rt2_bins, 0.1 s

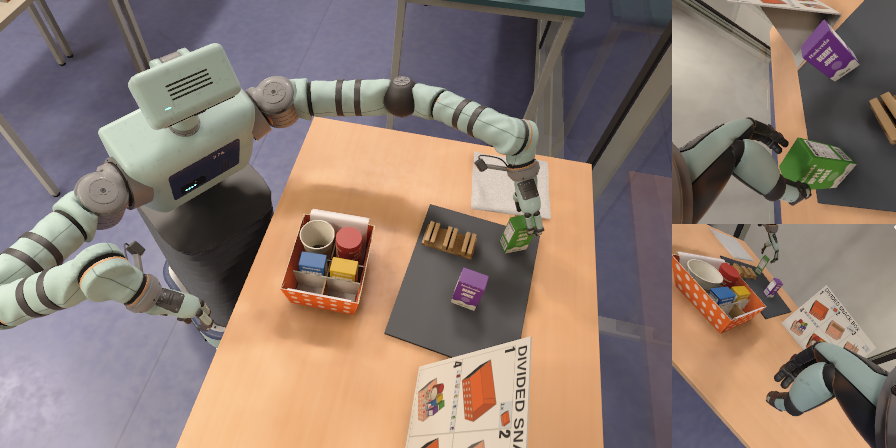R 499 -220 193, 0 0 -100, 76 64 0, 14, tips 13 26 104, 17 53 105, 4 53 105. L 728 482 117, 12 24 -96, -89 46 1, 53, tips 13 -7 105, 18 -72 105, 3 -73 105. Base. Camera 957 -244 1023, -45 35 -82, 64 77 -2

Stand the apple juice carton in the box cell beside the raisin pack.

0 128 128 128 128 128 128 210 128 128 128 128 128 128 128 128 128 128 128 126 128 128 128 86 128 128 128 128 128 128 128 128 128 128 128 128
